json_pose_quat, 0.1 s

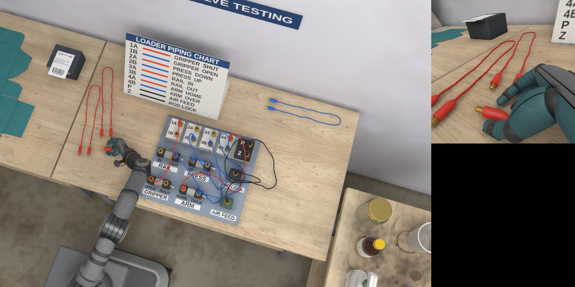R 597 142 6, -23 78 -58, 96 29 0, 14, tips 12 21 104, 13 58 105, 6 37 63. Base. Camera 178 -419 1957, 28 7 -96, 30 -95 2
{"arm": {"position": [0.597, 0.142, 0.006], "rotation": [0.366, -0.530, -0.715, -0.273], "gripper": 0.014, "thumb": [0.012, 0.021, 0.104], "index": [0.013, 0.058, 0.105], "middle": [0.006, 0.037, 0.063]}, "base": [0.000, 0.000, 0.000]}

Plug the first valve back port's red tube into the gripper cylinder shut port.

{"arm": {"position": [0.596, 0.142, 0.004], "rotation": [0.366, -0.531, -0.715, -0.272], "middle": [0.006, 0.037, 0.062]}}
